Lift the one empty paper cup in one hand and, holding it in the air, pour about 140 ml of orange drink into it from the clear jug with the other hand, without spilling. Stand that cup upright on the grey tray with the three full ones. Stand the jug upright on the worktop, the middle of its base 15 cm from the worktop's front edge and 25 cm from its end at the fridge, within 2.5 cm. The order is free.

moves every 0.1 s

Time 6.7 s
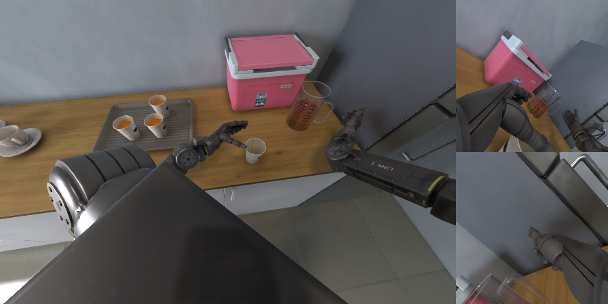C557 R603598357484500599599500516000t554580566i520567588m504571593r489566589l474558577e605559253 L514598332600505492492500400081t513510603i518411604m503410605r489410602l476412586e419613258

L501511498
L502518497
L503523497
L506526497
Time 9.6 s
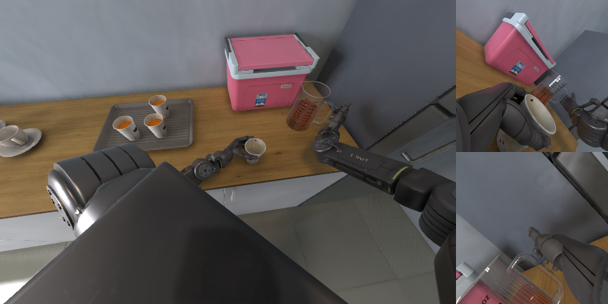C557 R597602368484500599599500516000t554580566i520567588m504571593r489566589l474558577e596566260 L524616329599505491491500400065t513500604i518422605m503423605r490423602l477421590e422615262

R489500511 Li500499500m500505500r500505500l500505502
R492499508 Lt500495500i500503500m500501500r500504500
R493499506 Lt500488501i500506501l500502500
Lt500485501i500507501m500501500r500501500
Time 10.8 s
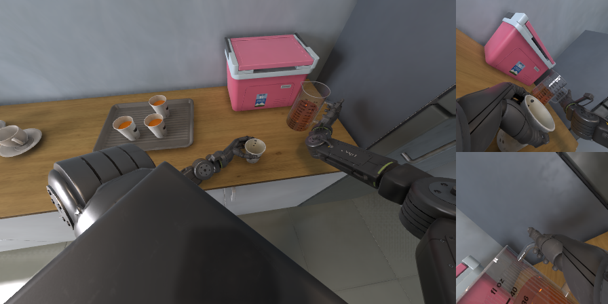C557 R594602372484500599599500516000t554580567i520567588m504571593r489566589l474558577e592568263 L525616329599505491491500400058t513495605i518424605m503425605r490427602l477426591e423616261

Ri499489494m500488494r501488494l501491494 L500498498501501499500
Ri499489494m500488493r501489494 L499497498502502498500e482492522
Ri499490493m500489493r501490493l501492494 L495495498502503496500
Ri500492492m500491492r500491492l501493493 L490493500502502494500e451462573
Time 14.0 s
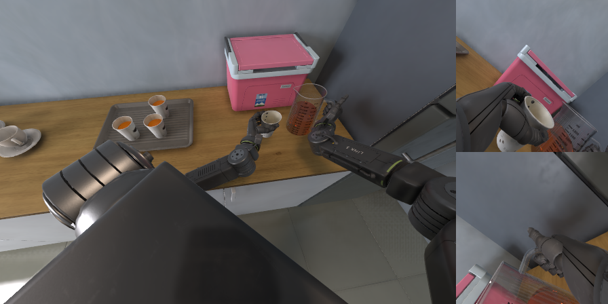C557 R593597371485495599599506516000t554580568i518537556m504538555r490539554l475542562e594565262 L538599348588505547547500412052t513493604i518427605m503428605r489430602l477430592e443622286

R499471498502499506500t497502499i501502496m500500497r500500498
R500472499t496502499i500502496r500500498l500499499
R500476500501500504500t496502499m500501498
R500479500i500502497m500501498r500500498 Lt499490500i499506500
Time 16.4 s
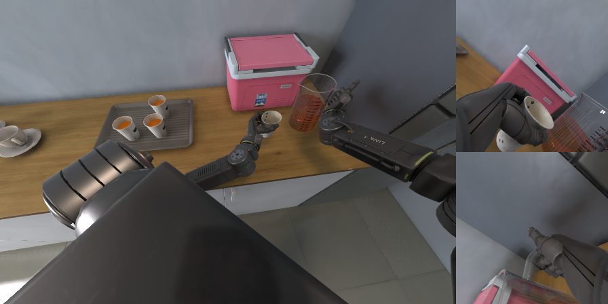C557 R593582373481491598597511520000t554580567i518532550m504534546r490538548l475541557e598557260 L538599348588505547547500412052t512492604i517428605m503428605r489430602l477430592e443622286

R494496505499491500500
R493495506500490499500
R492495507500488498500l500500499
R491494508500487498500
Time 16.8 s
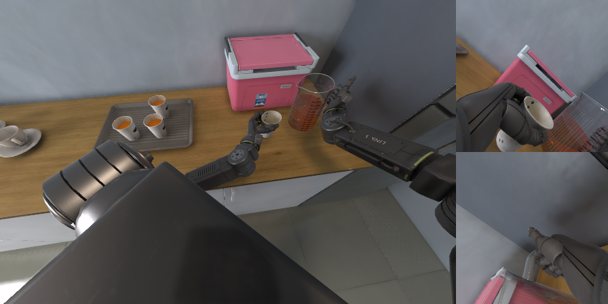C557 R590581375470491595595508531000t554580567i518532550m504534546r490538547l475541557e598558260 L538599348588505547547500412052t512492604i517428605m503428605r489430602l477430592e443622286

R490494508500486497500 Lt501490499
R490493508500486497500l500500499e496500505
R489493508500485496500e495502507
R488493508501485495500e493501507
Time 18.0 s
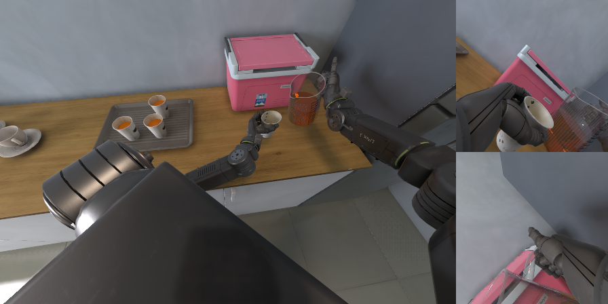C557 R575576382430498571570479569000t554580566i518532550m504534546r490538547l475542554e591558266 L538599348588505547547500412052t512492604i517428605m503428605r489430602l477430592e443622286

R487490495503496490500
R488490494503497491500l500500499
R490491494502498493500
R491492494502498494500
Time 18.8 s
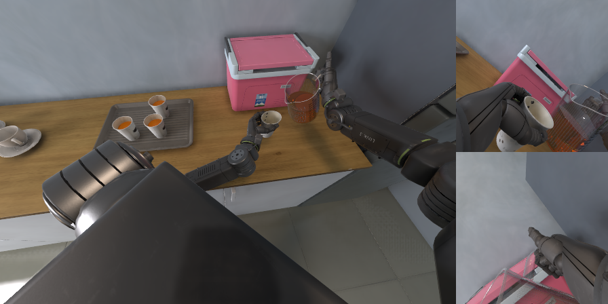C557 R570573380426503567562463569000t554581566i518532550m504534546r490538547l475542553e592556265 L538599348588505547547500412052t512492604i517428605m503428605r489430602l477430592e443622286

hold
R499497497498500498500
hold
Rl500500499
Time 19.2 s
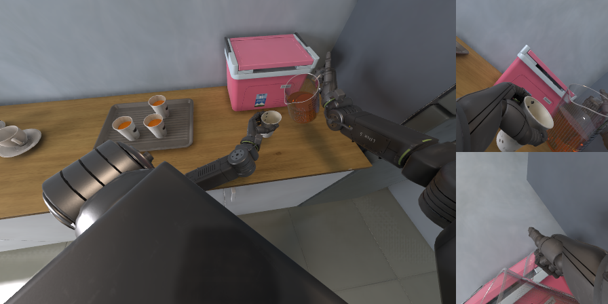C557 R569573380426504568561462569000t554581566i518532550m504534546r490538547l475542553e592556265 L538599348588505547547500412052t512492604i517428605m503428605r489430602l477430592e443622286

R500496498
R499496498499500498500
R497496497500500497500
R495495495501500495500
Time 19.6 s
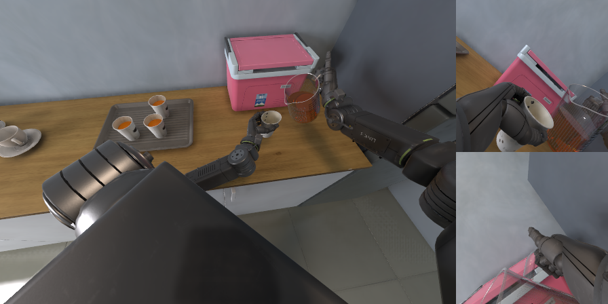C557 R569573380426505568561461569000t554581566i518532550m504534546r490538547l475542552e592556265 L538599348588505547547500412052t512492604i517428605m503428605r489430602l477430592e443622286

R494495494502501495500
R493494494503501494500
R492494494503501493500
R491494493504501492500l500500499
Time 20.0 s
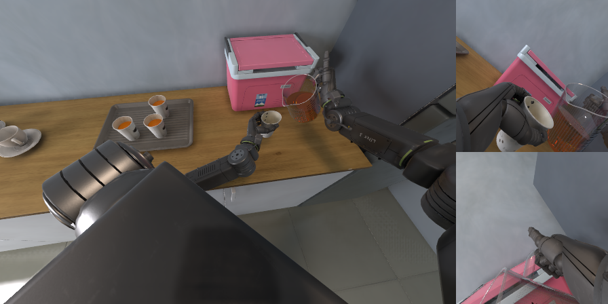C557 R567572379428507569559454566000t554581566i518532550m504534546r490538547l475542552e593556265 L538599348588505547547500412052t512492604i517428605m503428605r489430602l477430592e443622286

R490494493504501492500
R491494493504501492500
R491494494504501493500
R492494494504501493500
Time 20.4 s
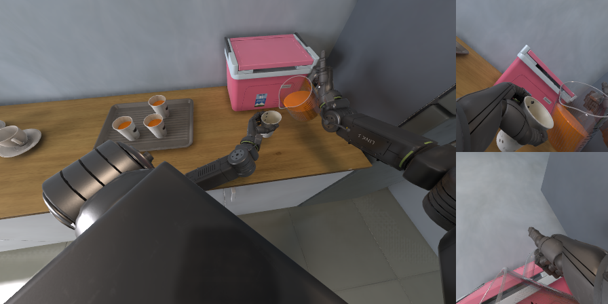C557 R565571378429508570556446563000t554581566i518533550m504534546r490538547l475542552e594557264 L538599348588505547547500412052t512492604i517428605m503428605r489430602l477430592e443622286

R493494494503500494500
R495495495502500495500
R496495495501500496500
R497496496501500497500
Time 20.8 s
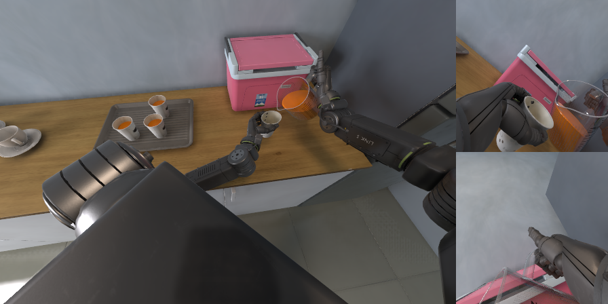C557 R562570376430509571553440560000t554581566i518533550m504534546r490538547l475541552e594557264 L538599348588505547547500412052t512492604i517428605m503428605r489430602l477430592e443622286

hold
Rr500501498l500500499
R499497498499500498500
Re497497503
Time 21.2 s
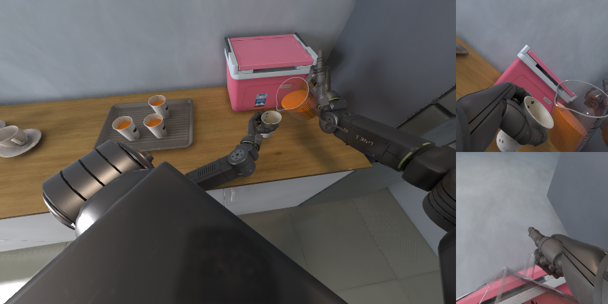C557 R562570376430509571552438559000t554581566i518533550m504534546r490537546l475541551e594557264 L538599348588505547547500412052t512492604i517428605m503428605r489430602l477430592e443622286

hold
hold
hold
hold
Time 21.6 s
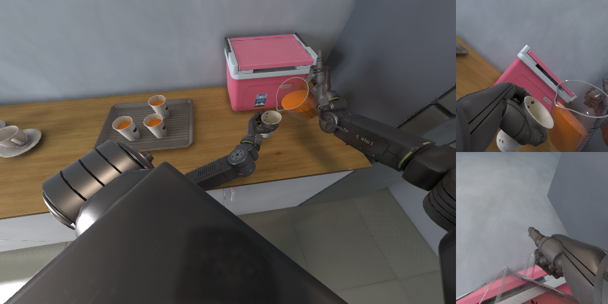C557 R562570376430509571552438559000t554581566i518533550m504534546r490537546l475541551e594557264 L538599348588505547547500412052t512492604i517428605m503428605r489430602l477430592e443622286

hold
hold
hold
hold
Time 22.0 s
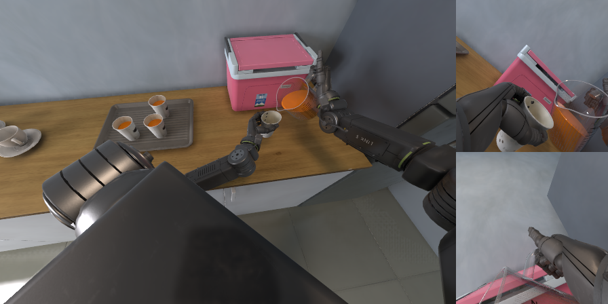C557 R562570376430509571552438559000t554581566i518533550m504534546r490537546l475541551e594557264 L538599348588505547547500412052t512492604i517428605m503428605r489430602l477430592e443622286

hold
hold
hold
hold
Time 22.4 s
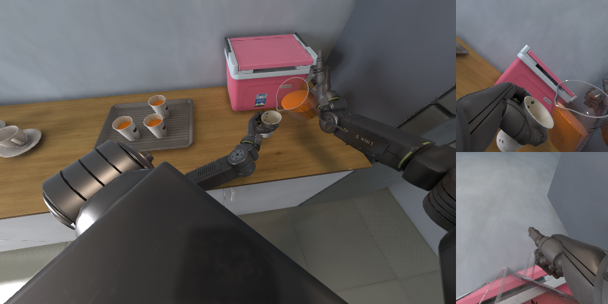C557 R562570376430509571552438559000t554581566i518533550m504534546r490537546l475541551e594557264 L538599348588505547547500412052t512492604i517428605m503428605r489430602l477430592e443622286

hold
hold
hold
hold
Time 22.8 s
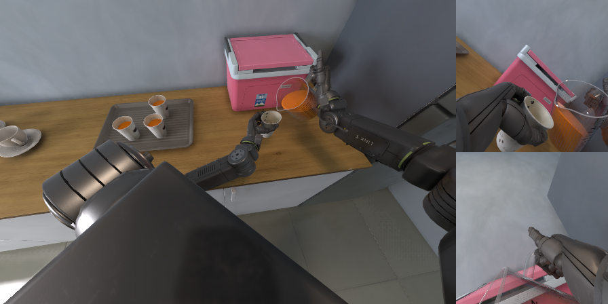C557 R562570376430509571552438559000t554581566i518533550m504534546r490537546l475541551e594557264 L538599348588505547547500412052t512492604i517428605m503428605r489430602l477430592e443622286

hold
hold
hold
hold
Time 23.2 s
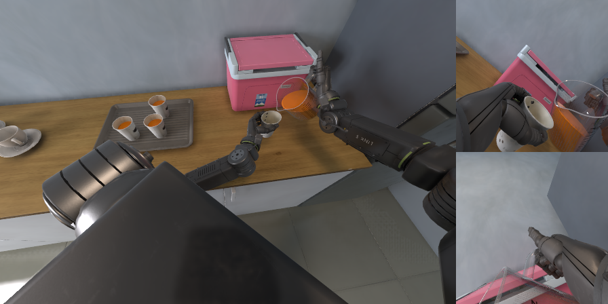C557 R562570376430509571552438559000t554581566i518533550m504534546r490537546l475541551e594557264 L538599348588505547547500412052t512492604i517428605m503428605r489430602l477430592e443622286

hold
hold
hold
hold
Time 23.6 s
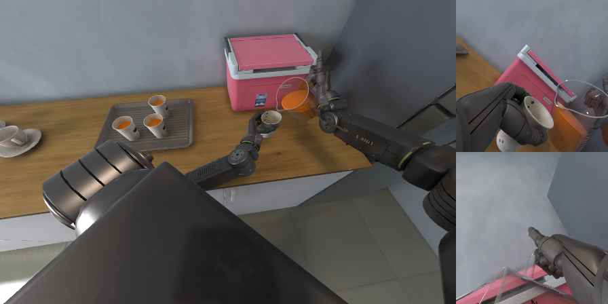C557 R562570376430509571552438559000t554581566i518533550m504534546r490537546l475541551e594557264 L538599348588505547547500412052t512492604i517428605m503428605r489430602l477430592e443622286

hold
hold
hold
hold
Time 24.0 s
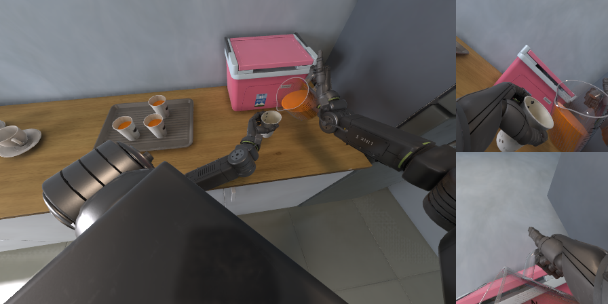C557 R562570376430509571552438559000t554581566i518533550m504534546r490537546l475541551e594557264 L538599348588505547547500412052t512492604i517428605m503428605r489430602l477430592e443622286

hold
R499500497501500498500
R498502497502501498500
R497502496503501497500
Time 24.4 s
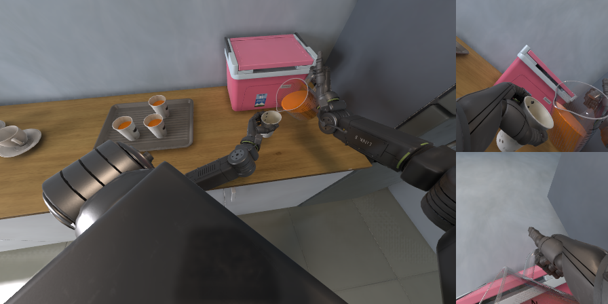C557 R562571376431508572552437558000t554581566i518533550m504534546r490537546l475541551e593558264 L538599348588505547547500412052t512492604i517428605m503428605r489430602l477430592e443622286

R496499496503500496500
R495495495503500494500
R494492495503500493500
R494490495503500492500
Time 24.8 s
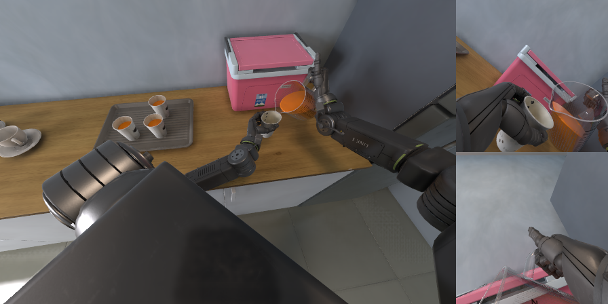C557 R561571375431508572549432554000t554581566i518533550m504534546r490537546l475541551e593558264 L538599348588505547547500412052t512492604i517428605m503428605r489430602l477430592e443622286

R495491495503500492500
R496492495502500493500l500500499
R496492496502500494500e499494503 Lt500490500i501505500m500502501r500503499
R497492496e498495503 Le501498500
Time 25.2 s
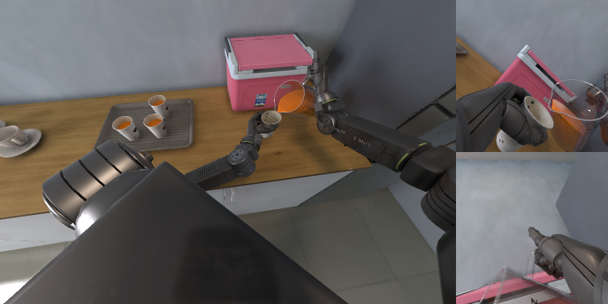C557 R559569375432510573545427551000t554581566i518533550m504534546r490537546l475541551e593557264 L538599348588505547547500412052t512492604i517428605m503428605r489430602l477430592e443622286

R497493496501499496500e499494503
Re498496502
hold
hold
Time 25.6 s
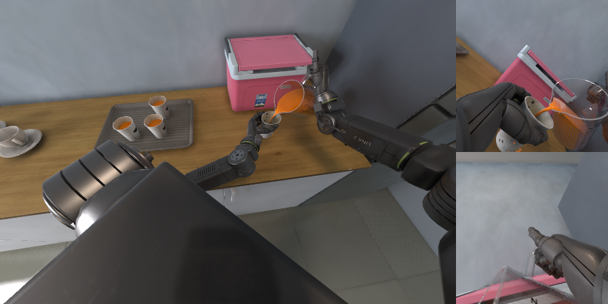C557 R559568374432510572543425550000t554581566i518533550m504534546r490537546l475541551e593556264 L538599348588505547547500412052t512492605i518428605m503428606r489431602l477430592e443622286

hold
hold
hold
hold
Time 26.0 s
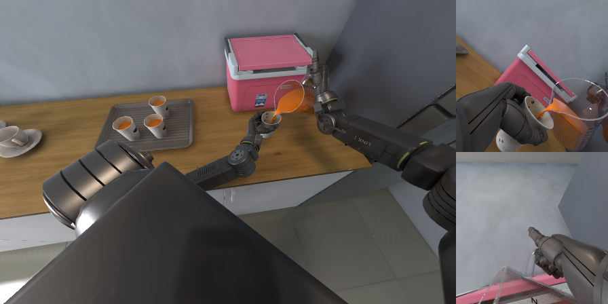C557 R559568374432510572543425551000t554581566i518533550m504534546r490537546l475541551e593556264 L538599348588505547547500412052t512492605i518428605m503428606r489431602l477430592e443622286

R499497496
hold
hold
Rl500500499
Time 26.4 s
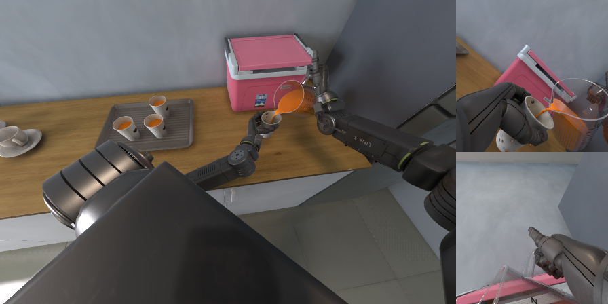C557 R558568374432510572543425551000t554581566i518533550m504534546r490537546l475541551e594556264 L538599348588505547547500412052t512492605i518428605m503428606r489431602l477430592e443622286

hold
hold
hold
hold
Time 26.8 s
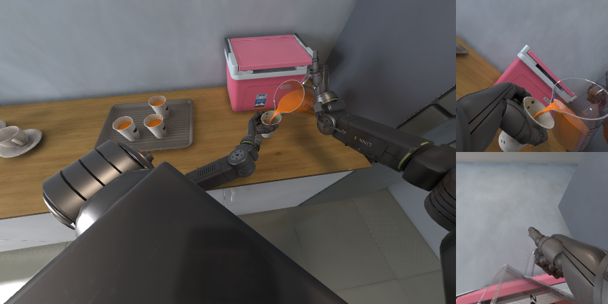C557 R558568374432510572543425551000t554581566i518533550m504534546r490537546l475541550e594556264 L538599348588505547547500412052t512492605i518428605m503428606r489431602l477430592e443622286

R499496497500500497500l500500499
R498495496501500496500
hold
R498496497500500497500r499501498
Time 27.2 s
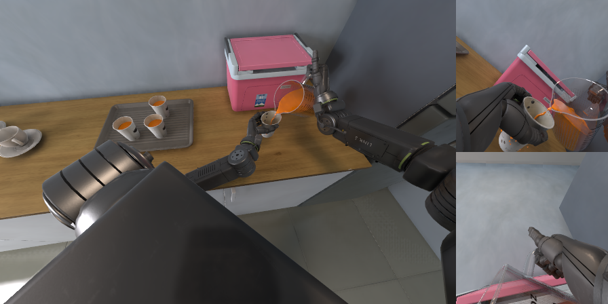C557 R558568373432510573541423549000t554581566i518533550m504534546r490537546l475540550e594556264 L538599348588505547547500412052t512492605i518428605m503428606r489431602l477430592e443622286

Rl500500499
hold
Rr500501498
Rl500500499
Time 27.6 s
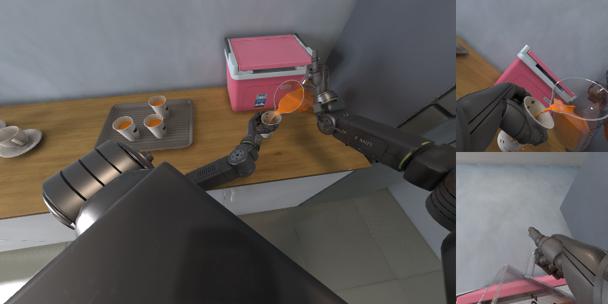C557 R558568373432511573541423549000t554581566i518533550m504534546r489537545l475540549e594556264 L538599348588505547547500412052t512492605i518428605m503428606r489431602l477430592e443622286

hold
Rr500501498
Rl500500499
hold
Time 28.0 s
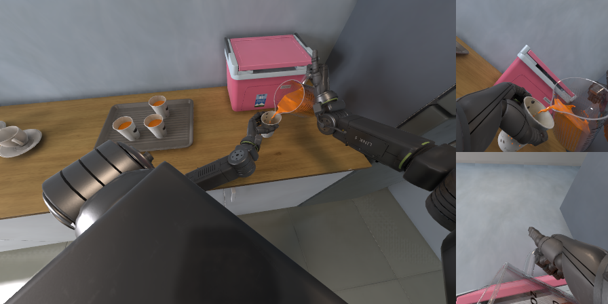C557 R558568373432511573541423549000t554581566i518533550m504534546r489536545l475539549e594556264 L538599348588505547547500412052t512492605i518428605m503428606r489431602l477430592e443622286

hold
Rr500501498
Rl500500499
R499495497500500497500
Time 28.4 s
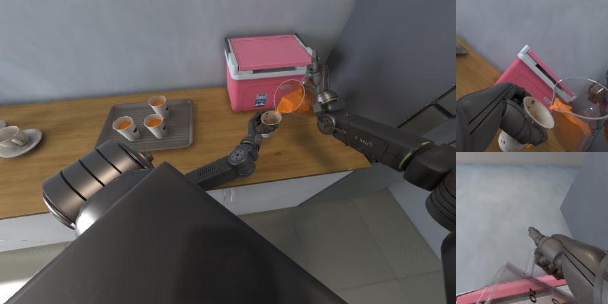C557 R558568373432511573541423549000t554581566i518533550m504534546r489536544l475539548e594556264 L538599348588505547547500412052t512492605i518428605m503428606r489431601l477430592e443622286

R498495497
R498495497500500497500
hold
Rl500500499 Lt501490500i499506500m500503499r501502500
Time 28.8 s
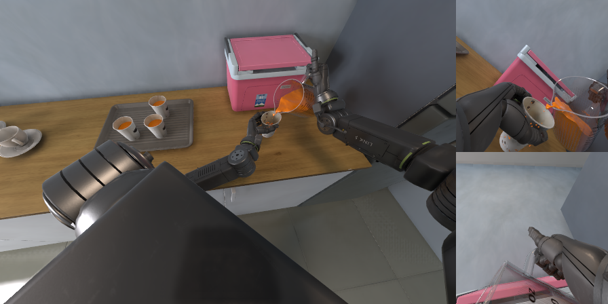C557 R557567373432511573540422549000t554581566i518533550m504534546r489536544l475539548e594556264 L538599348588505547547500412052t512492605i518428605m503428606r489431601l477430592e443622286

hold
hold
hold
Rr500501498
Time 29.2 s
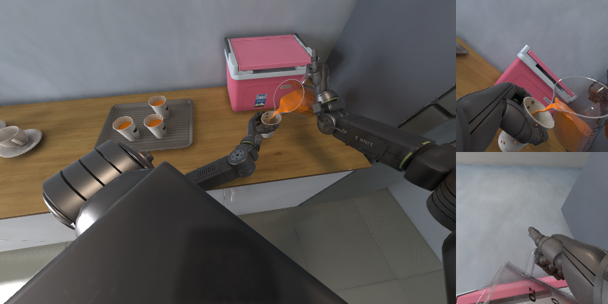C557 R557567373432511573540422549000t554581566i518533550m504534546r489536544l475539548e594556264 L538599348588505547547500412052t513493605i517428605m503429606r490431602l477430592e443622286

hold
R499496497500500497500
hold
R499496497 Lt500488499l500501500
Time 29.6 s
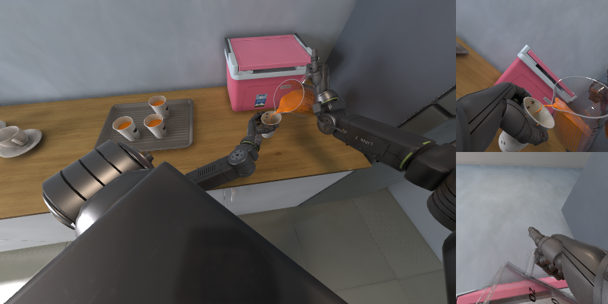C557 R557567373432511573539421548000t554581566i518533550m504534546r489536544l475539548e594555264 L538599348588505547547500412052t513493605i517428605m503429605r490431602l477430592e443622286

hold
hold
hold
hold
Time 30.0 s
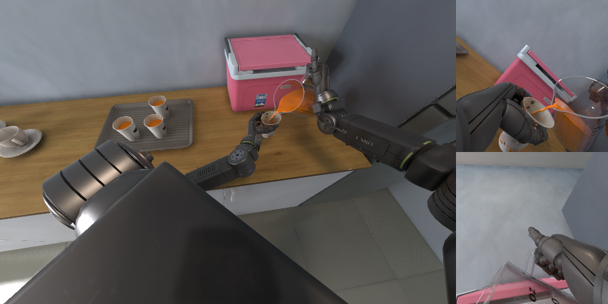C557 R557567373432511573539421548000t554581566i518533550m504534546r489536544l475539548e594555264 L538599348588505547547500412051t513492605i517428605m503429605r490431602l477431591e443622286

hold
hold
R499496497500500497500
R498495497
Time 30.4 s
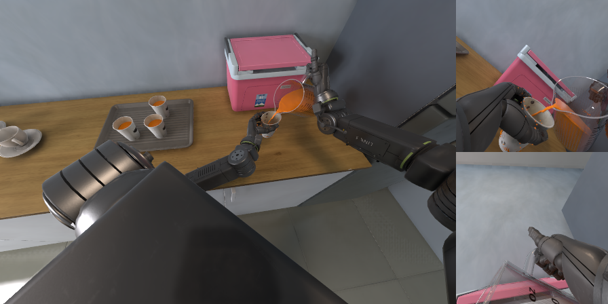C557 R557567373432511573539421548000t554581566i518533550m504534546r489536544l475539548e594555264 L538599348588505547547500412051t513492605i517428605m503429605r490431602l477431591e443622286

hold
hold
R499497497499500498500
hold
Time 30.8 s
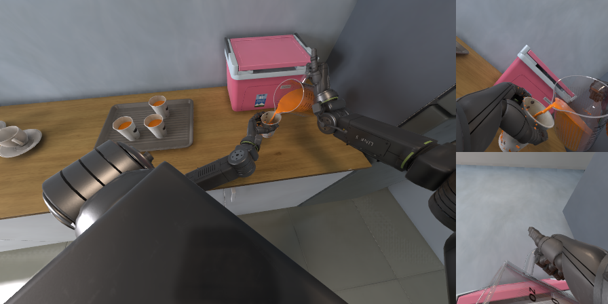C557 R557566373433511573538420547000t554581566i518533550m504534546r489536544l475539548e594555264 L538599348588505547547500412051t513492605i517428605m503429605r490431602l477431591e443622286

hold
R500497498
hold
hold
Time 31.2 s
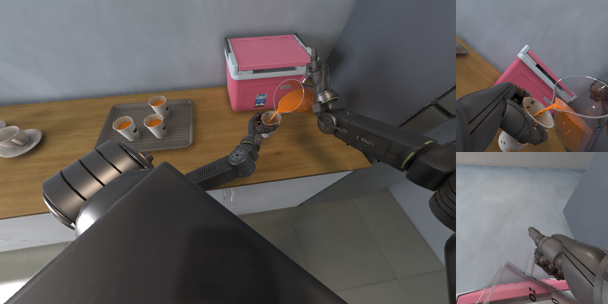C557 R557566373433512573538420547000t554581566i518533550m504534546r489536544l475539548e594555264 L538599348588505547547500412051t512492605i517428605m503429605r490431602l477431591e443622286

hold
hold
R498496497500500497500
R498495497500500496500
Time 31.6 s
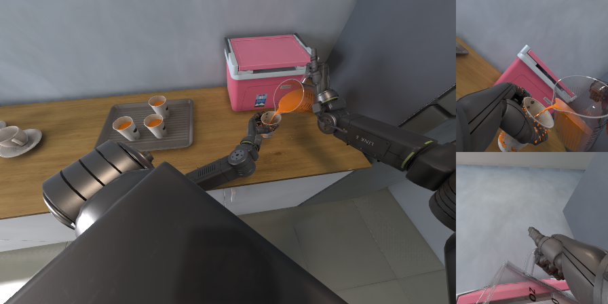C557 R557566373433512573537420547000t554581566i518533550m504534546r489536544l475539548e594555264 L538599348588505547547500412051t512492605i517428605m503429605r490431602l477431591e443622286

R498495497
R499496497500500497500
hold
hold
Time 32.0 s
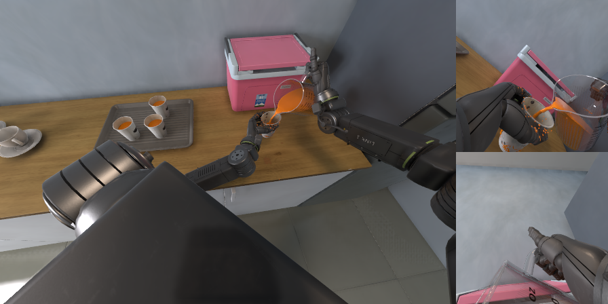C557 R556566373433512573536419547000t554581566i518533550m504534546r489536544l475539548e594555264 L538599348588505547547500412051t512492605i517428605m503429605r490431602l477431591e443622286

hold
hold
hold
R499497497
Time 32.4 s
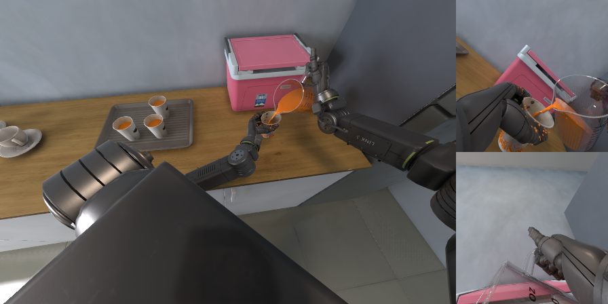C557 R556566373433512573536419546000t554581566i518533550m504534546r489536544l475539548e594555264 L538599348588505547547500412051t512492605i517428605m503429605r490431602l477431591e443622286

hold
R499496497
hold
hold
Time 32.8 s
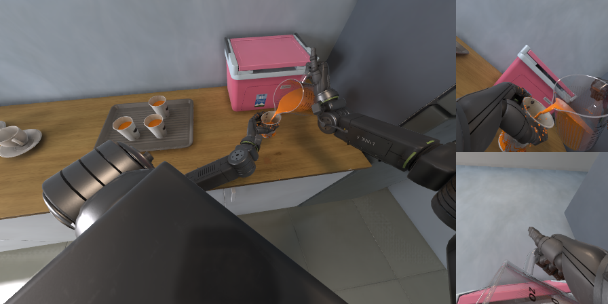C557 R556566372433512573536419546000t554581566i518533550m504534546r489536544l475539548e595554263 L538599348588505547547500412051t512492605i517428605m503429605r490431602l477431591e443622286

R499497498
hold
hold
hold
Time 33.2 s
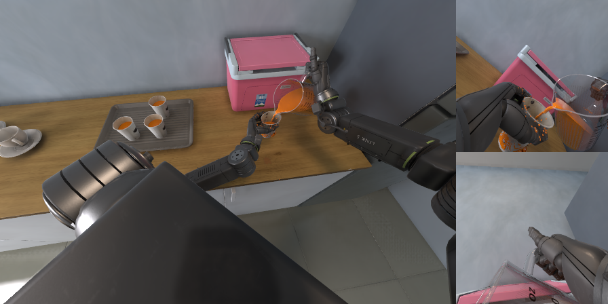C557 R556566372433512573536419546000t554581566i518533550m504534546r489536544l475539548e595554263 L538599348588505547547500412051t512492605i517428605m503429605r490431602l477431591e443622286

hold
R499497497500500497500
hold
hold
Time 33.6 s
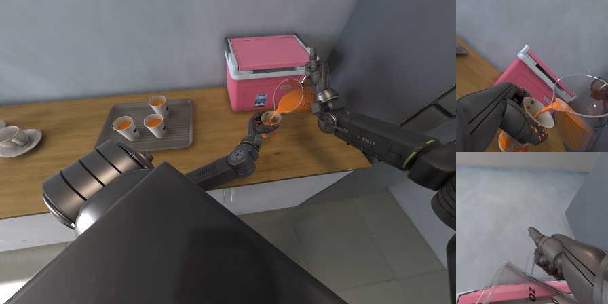C557 R556566372433512573535418546000t554581566i518533550m504534546r489536544l475539548e595554263 L538599348588505547547500412051t512492605i517428605m503429605r490431602l477431591e443622286

hold
hold
hold
hold
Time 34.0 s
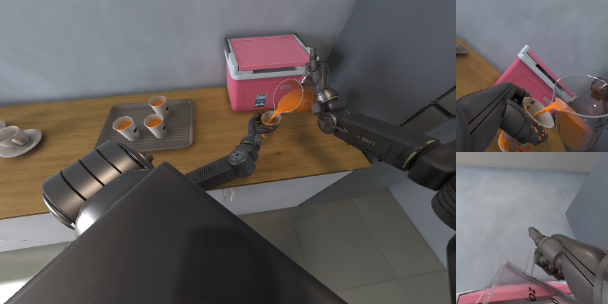C557 R556566372433513573535418546000t554581566i518533550m504534546r489536544l475539548e595554263 L538599348588505547547500412051t512492605i517428605m503429605r490431602l477431591e443622286

hold
hold
hold
hold
